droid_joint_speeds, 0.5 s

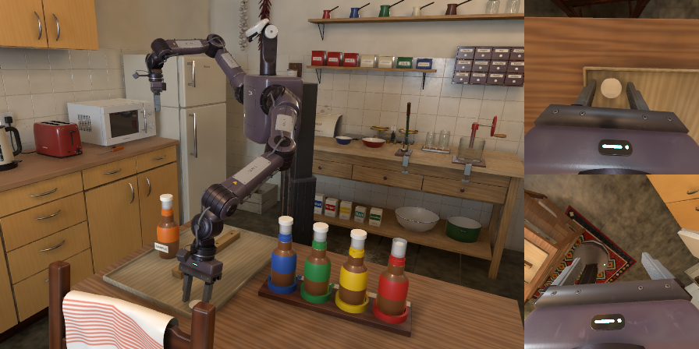R joints -25 142 29 93 -79 45 123, 488 -337 424, 0 0 -100, 0 -100 0, 110. L joints 37 59 -33 38 -59 -20 -94, 486 657 30, 20 15 -97, 61 -79 0, 55. Torso joints 776. Base. Camera 613 1502 646, -33 -90 -29, -94 33 3

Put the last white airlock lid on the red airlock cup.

[0.00, 0.00, 0.00, 0.00, 0.00, 0.00, 0.00, 0.00, -0.06, 0.00, 0.00, 0.04, 0.03, 0.02, 0.03, 0.50, 0.000, 0.000, 0.000, 0.000]
